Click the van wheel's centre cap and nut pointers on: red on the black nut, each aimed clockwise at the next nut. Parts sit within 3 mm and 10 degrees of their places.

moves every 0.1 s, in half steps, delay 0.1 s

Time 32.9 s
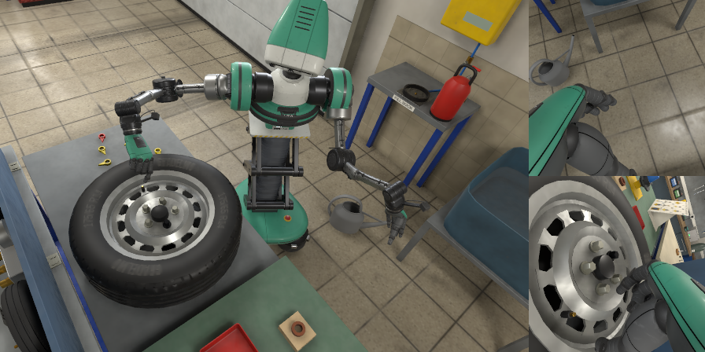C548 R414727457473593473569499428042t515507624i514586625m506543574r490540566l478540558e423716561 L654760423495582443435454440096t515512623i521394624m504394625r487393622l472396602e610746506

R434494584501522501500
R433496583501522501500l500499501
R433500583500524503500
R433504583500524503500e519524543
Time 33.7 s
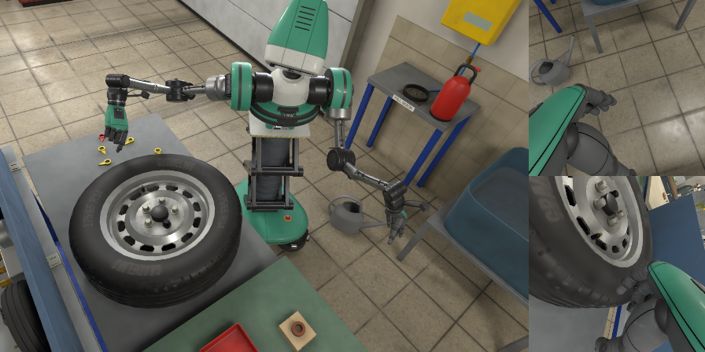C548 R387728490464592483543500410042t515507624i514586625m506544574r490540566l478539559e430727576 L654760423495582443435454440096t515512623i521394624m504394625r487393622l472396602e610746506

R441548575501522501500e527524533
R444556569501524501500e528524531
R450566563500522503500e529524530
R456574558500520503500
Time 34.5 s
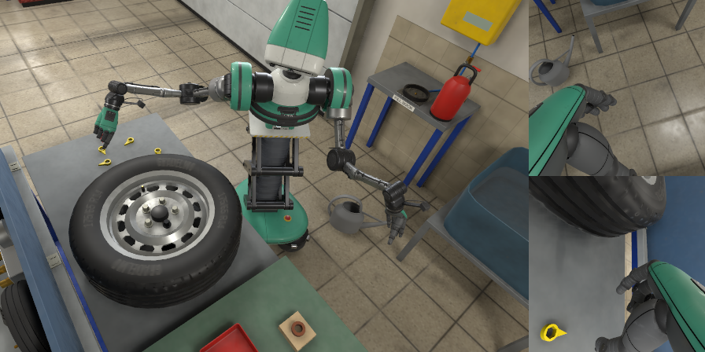C548 R365755517458591495513500401042t515507624i514586625m506544574r490540566l478539559e442739588 L654760423495582443435454440096t515512623i521394624m504394625r487393622l472396602e610746506

R480592525500514503500
R487586518500512503500
R493570510
R496552504
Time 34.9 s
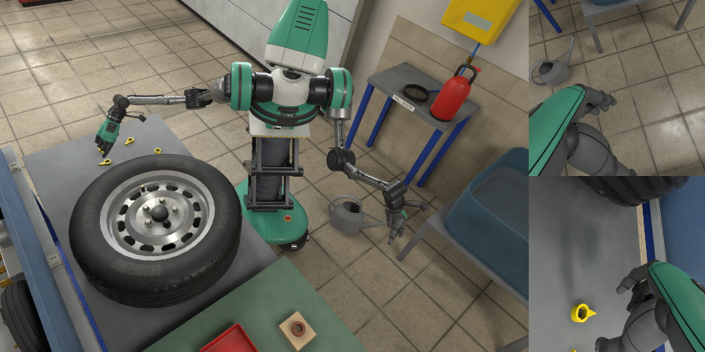C548 R360775523458591500501500400042t515507624i514586625m506544574r490540566l478539559e448745588 L654760423495582443435454440096t515512623i521394624m504394625r487393622l472396602e610746506

R499528501
hold
hold
hold
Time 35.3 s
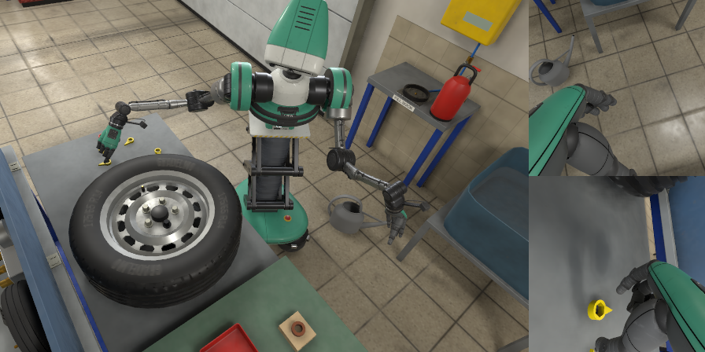C548 R359782523457590500500500400042t515507624i514586625m506544574r490540566l478539559e449747587 L654760423495582443435454440096t515512623i521394624m504394625r487393622l472396602e610746506

hold
R496520493500502500500t500502500i500497500
R492540486500504500500t500508500i500491500
R494542489t500512500i500488500
R499530496t500511500i500488500
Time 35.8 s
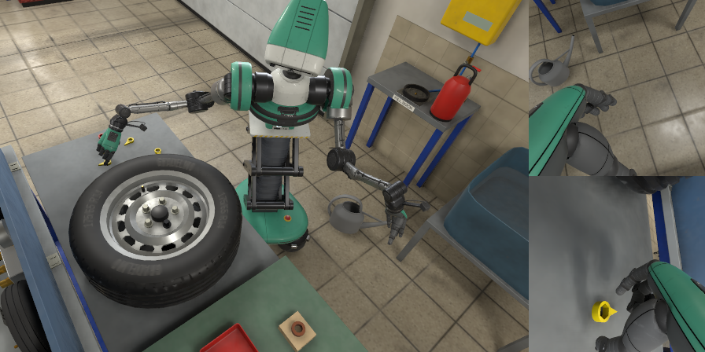C548 R359786522457591500499500400038t515510624i514582625m506544574r490540566l478539559e449748586 L654760423495582443435454440096t515512623i521394624m504394625r487393622l472396602e610746506

R500516500t500509500i501488500
R500506500t500509500i501488500
Rt501509500i501488500
Rt500510500i500494500
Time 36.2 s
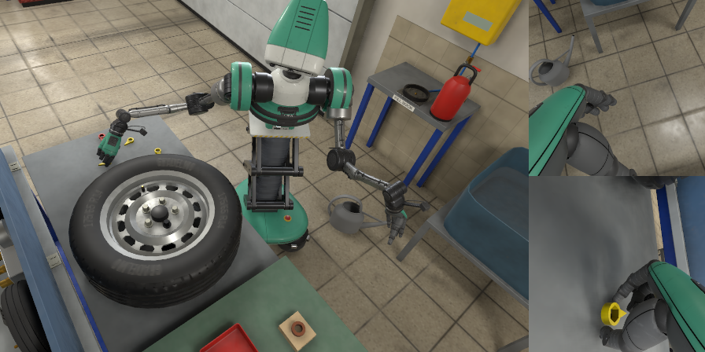C548 R358790521457590500499500400018t514522624i515567626m506544574r490540566l478539559e449749584 L654760423495582443435454440096t515512623i521394624m504394625r487393622l472396602e610746506

Rt500501499i500497499
Rt502515495i503483494m500500499r500500498l501500499
Rt504529489i506469486m500500497r500500497l501500497
Rt505539482i508461478
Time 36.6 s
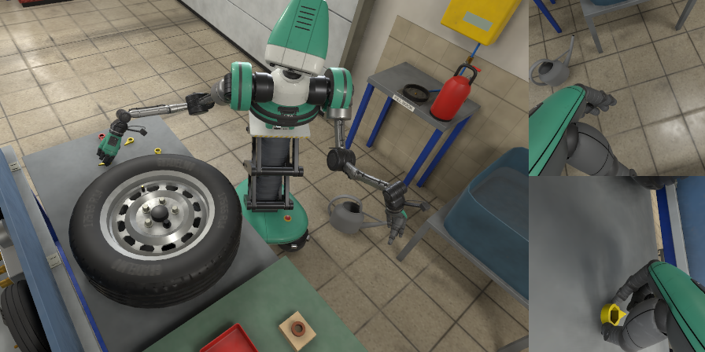C548 R358790521457590500499500400012t515527624i515563625m506544573r490540565l479539559e449749584 L654760423495582443435454440096t515512623i521394624m504394625r487393622l472396602e610746506

R500498503i508462479m500500497r500500497l501500497
R501482501t505539482i508461478m500500497r500500497
R503458497t504536485i507463481m500500497l501501498
R506434492500496500500t503528490i506470487m500500497r500500497l500500498
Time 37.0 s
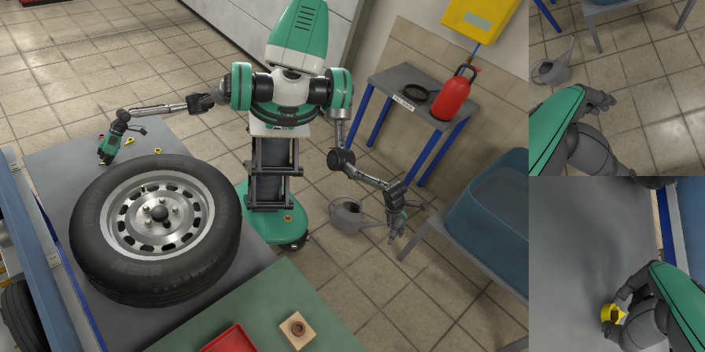C548 R358788521457590501499500400010t515528624i516563625m507544569r490540561l479539555e449748585 L654760423495582443435454440096t515512623i521394624m504394625r487393622l472396602e610746506

R511416489500492500500t502520494i504477492m500500497l500500498
R517406483500490500500t502518495i504480493m500500497r500501497l500500498
R523402478500488500500t502520494i504478492m500500497r500501497l500501498
R528402472500486500500t503525492i502474489m500500497
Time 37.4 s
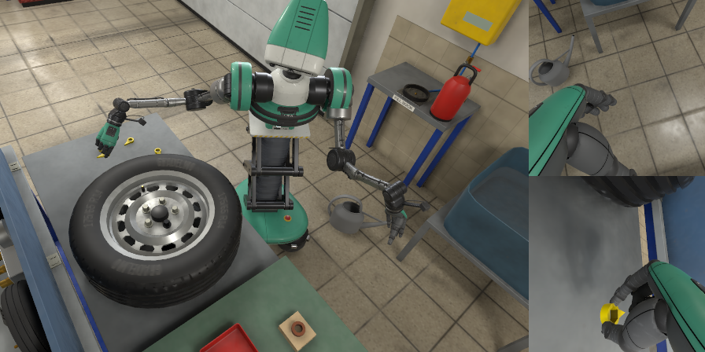C548 R361773519457590498503500400012t515527624i518563626m507544566r490540559l479539553e447745587 L654760423495582443435454440096t515512623i521394624m504394625r487393622l472396602e610746506

R533404468500486500500t504529489i502471486m500501498r500501498l500501499
R536408462499486499500t505533487i504468484m500501498l500501499
R540412458499484499500t505537484i507465481r500502499
R547418454501484499500t506540481i507462478l500501500
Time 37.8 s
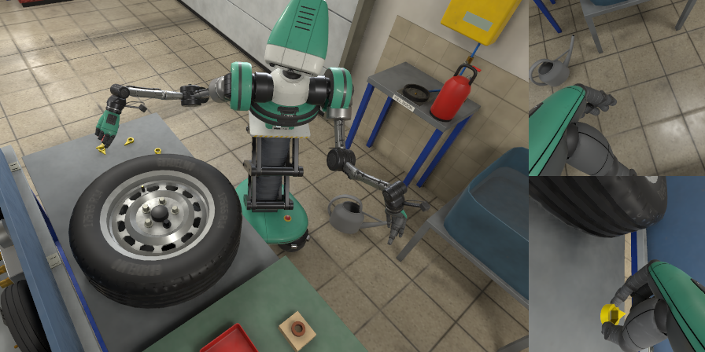C548 R368752512457590494514500401012t514527624i516562625m507545563r490541556l478541551e442739586 L654760423495582443435454440096t515512623i521394624m504394625r487393622l472396602e610746506

R551422449501484499500t505537484i506465481l500501500
R557432444499484499500t505535485i506466482e473472481
R561442440499484499500t505531488i506469485r499501499
R566454435500482500500t504528490i504473488
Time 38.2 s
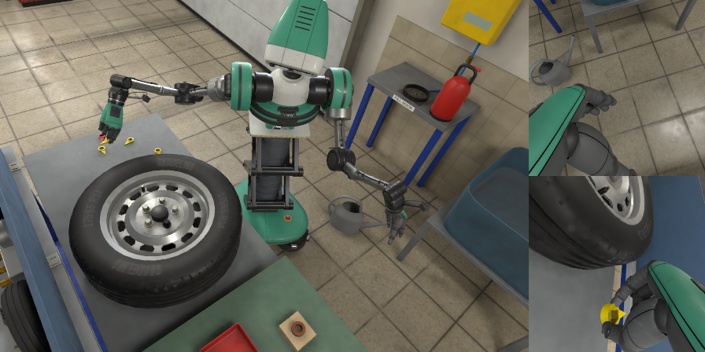C548 R379735501459590489525500403011t515527624i516562625m507545562r490543556l478542551e436734583 L654760423495582443435454440096t515512623i521394624m504394625r487393622l472396602e610746506

R568464430500482500500t503520494i503480493l500500499
R571474427499482499500t502519494i503481493
R573482426499482499500
R574490427499482499500t502521494i503479492l501500501
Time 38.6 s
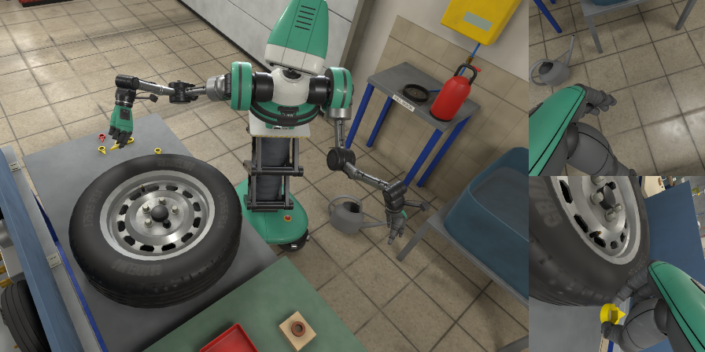C548 R396727485461590483539500408012t515527624i515563626m507545562r490544555l478542550e431729575 L654760423495582443435454440096t515512623i521394624m504394625r487393622l472396602e610746506

R574494427499482499500e480476472
R574500427500484500500t503525492i505475490e480472472
R575504426500484500500t503530489i505471487e480472466
R574506424499484499500t504533487i507468485e480468463
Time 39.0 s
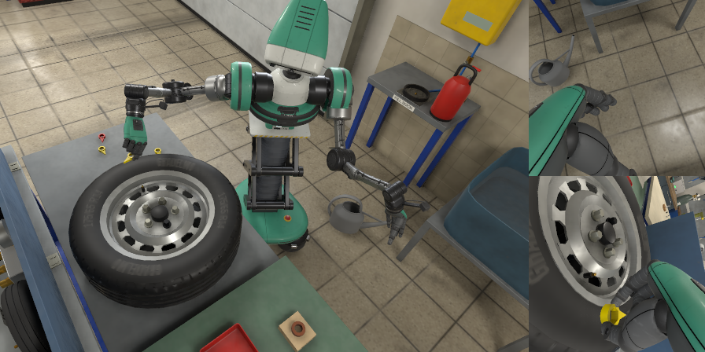C548 R410726471463590479549500413012t515526624i515562625m507545562r490544555l478542551e427725570 L654760423495582443435454440096t515512623i521394624m504394625r487393622l472396602e610746506

R573508426499484499500t504537484i507465481
R574510427497484500500t505540481i507462478
R574514427497484500500
R573518426499486499500
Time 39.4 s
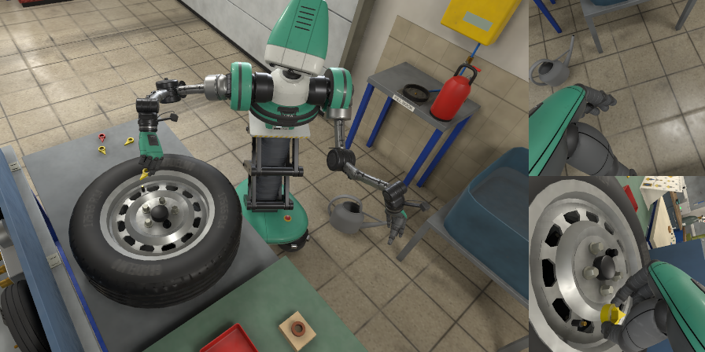C548 R427728455466591475559500419011t515527624i516562625m507545562r490544555l478542551e423717561 L654760423495582443435454440096t515512623i521394624m504394625r487393622l472396602e610746506

R571522427499488499500t505539482
R566526433497488500500
R557530441497490500500
R544532456
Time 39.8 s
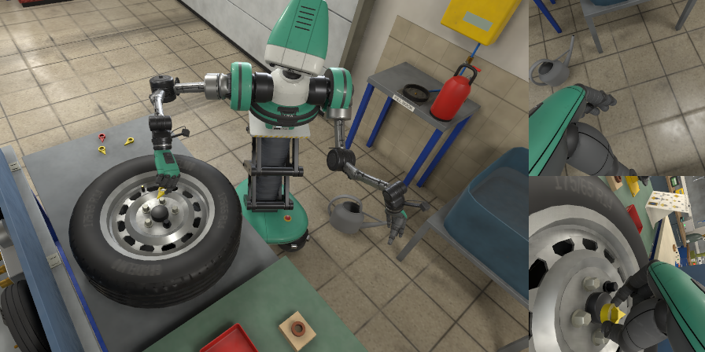C548 R442733440468591472566500425011t516527624i516562625m507545562r490544555l478542551e421706549 L654760423495582443435454440096t515512623i521394624m504394625r487393622l472396602e610746506

R530532471
R514520486
hold
Rt504536484i507464481
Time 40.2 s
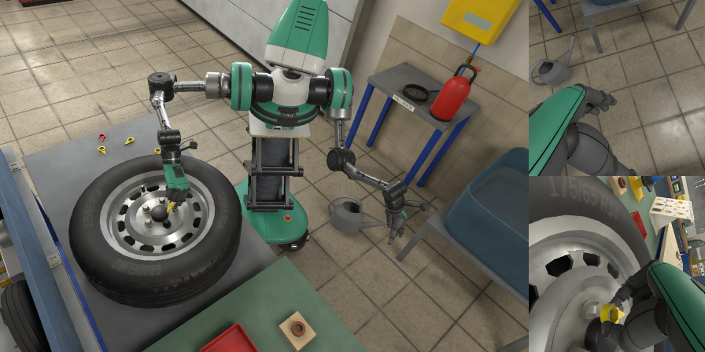C548 R449739433469590471568500427011t516527624i516562625m507545562r490544555l478542551e422701543 L654760423495582443435454440096t515512623i521394624m504394625r487393622l472396602e610746506

Rt503529489i505471486l500500499
Rt502521493i504478491m500501499r500500499
Rt501518495i503481493
R503502497
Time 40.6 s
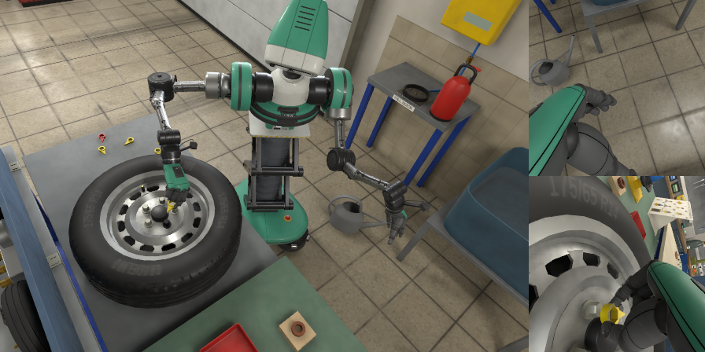C548 R449739433469590470568499427012t515527624i517562626m507545562r490544555l478542550e422701543 L654760423495582443435454440096t515512623i521394624m504394625r487393622l472396602e610746506

R509508497499498499500t502519495m500499501r500500501l500500501
R509512497
R504512499
R503510500
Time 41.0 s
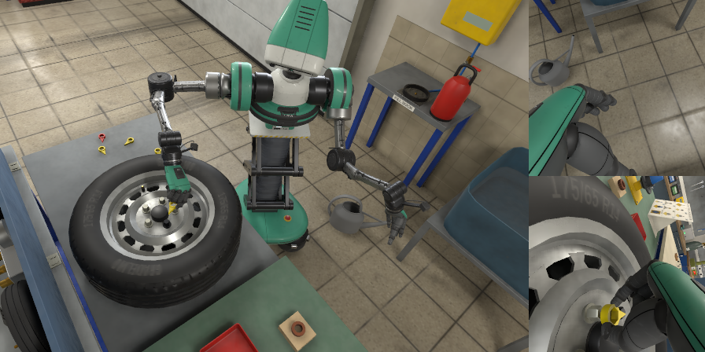C548 R451741432470590470569498427013t515526624i516562625m507545562r490543556l477542551e422701543 L654760423495582443435454440096t515512623i521394624m504394625r487393622l472396602e610746506

R503510500
R500510500
R500512500
R500516500
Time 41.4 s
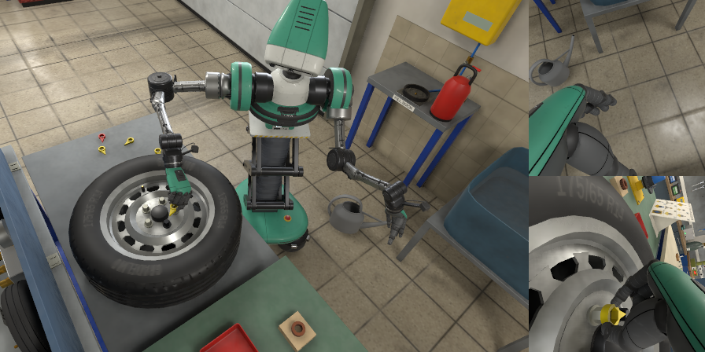C548 R451743432470590470569498427012t515526624i516562625m507545562r490544556l477542551e422701543 L654760423495582443435454440096t515512623i521394624m504394625r487393622l472396602e610746506

R500520500
R500518500
R500514500
R500508500
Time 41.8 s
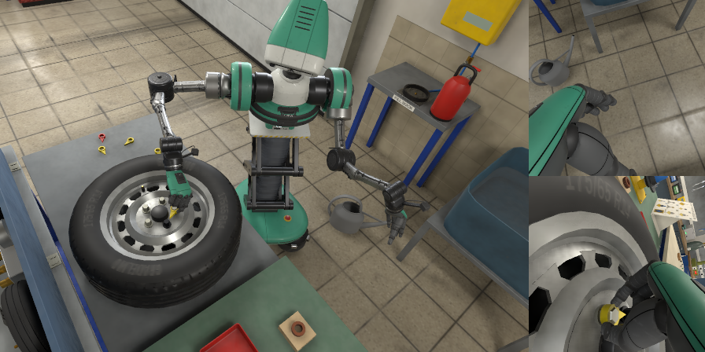C548 R451747432470590470569498427012t515526624i516562625m507545562r490544556l477542551e422701543 L654760423495582443435454440096t515512623i521394624m504394625r487393622l472396602e610746506

Rt502522493i503480492l501500500
Rt503526491i504476490
Rt504530489i505472487
Rt504534487i506469485
R500510500t505539483i507464481
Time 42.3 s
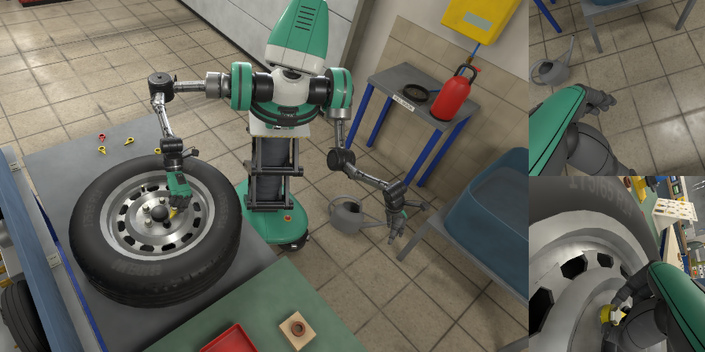C548 R451747432470590469569498427012t515526624i516562625m507545562r490544556l478542551e422701543 L654760423495582443435454440096t515512623i521394624m504394625r487393622l472396602e610746506

R500522500t506540482i507462479
R500530500t506540481
R499538499
R499540499t506540482
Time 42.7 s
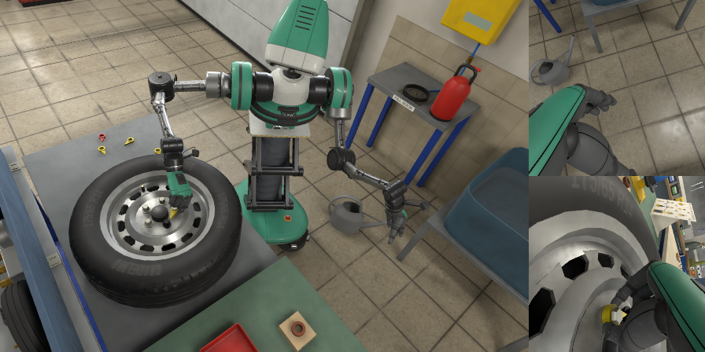C548 R451748432470590468568497427011t513527624i515562625m507545562r490544556l478542551e422701543 L654759424495582443435454440096t515512623i521394624m504394625r487393622l472396602e610746506

hold
R497528497
R497514497
R497502497
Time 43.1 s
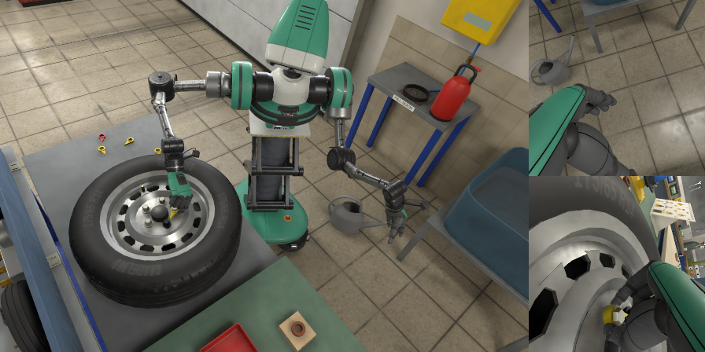C548 R451748432469590468568497427011t512527624i515561625m507545562r490544556l478542551e422701543 L654760424495582443435454440096t515512623i521394624m504394625r487393622l472396602e610746506

R497494497
R499492499
hold
hold
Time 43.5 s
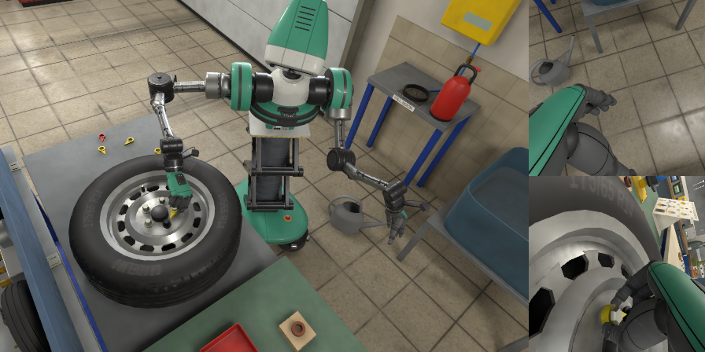C548 R451748432470591470568499427012t514526624i516561625m507545562r490544556l478542551e422701543 L654760423495582443435454440096t515512623i521394624m504394625r487393622l472396602e610746506

R501496499t503531489i505470486
R501498499t501511498i502489497
Rt500499500i499500500
R500494500i499501500
R500482500t499499499i499502499
